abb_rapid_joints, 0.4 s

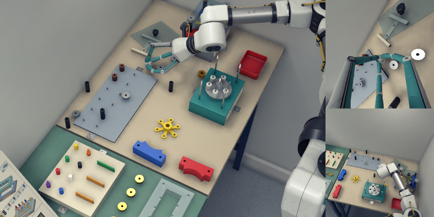R joints 93 69 -94 102 -116 43 34, 705 -299 27, 71 13 -69, -68 -13 -72, 11, tips 0 -9 198, 13 5 199, -12 5 199. Torso joints 278. Base. Camera 48 793 1439, 29 -53 -80, -85 -52 4
MoveAbsJ [92.9,68.7,-93.6,101.8,-116.5,42.9,33.9], vmax, fine, tool0;
g_MoveTo 10.6;
Set_thumb [0.0,-8.7,197.7];
Set_index [12.8,5.3,198.7];
Set_middle [-11.8,4.6,199.0];
Set_torso [277.5];
Set_base [0.0,0.0,0.0];

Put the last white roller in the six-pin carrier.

MoveAbsJ [93.2,68.8,-93.4,101.8,-116.0,43.4,33.6], vmax, fine, tool0;
g_MoveTo 0.0;
Set_thumb [0.0,-2.8,195.7];
Set_index [-2.2,1.4,193.7];
Set_middle [3.2,0.5,194.0];
Set_base [0.0,0.1,0.0];
